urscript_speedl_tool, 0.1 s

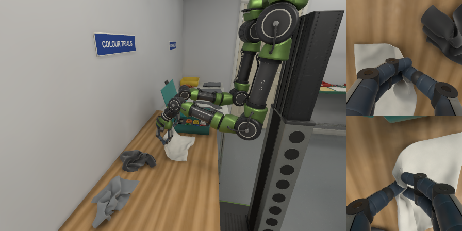R 0 520 1100, 0 100 0, 96 0 -27, 0, tips 0 -9 145, 12 4 147, -12 3 147. L -50 519 867, 0 100 0, -98 0 21, 0, tips 0 5 145, 12 2 145, -12 -7 148. Base. Camera 1494, 0 38 92, 100 0 0

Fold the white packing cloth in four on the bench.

speedl(in_tool([0.012, -0.038, 0.046, 0.00, 0.00, 0.00]), a=5) # right
rq_move(255) # right
set_thumb([0.000, 0.000, 0.000]) # right
set_index([0.000, 0.000, 0.000]) # right
set_middle([0.000, 0.000, 0.000]) # right
speedl(in_tool([-0.006, 0.075, 0.047, 0.00, 0.00, 0.00]), a=5) # left
rq_move(255) # left
set_thumb([0.000, 0.000, 0.000]) # left
set_index([0.000, 0.000, 0.000]) # left
set_middle([0.000, 0.000, 0.000]) # left
set_base([0.000, 0.000, 0.00])
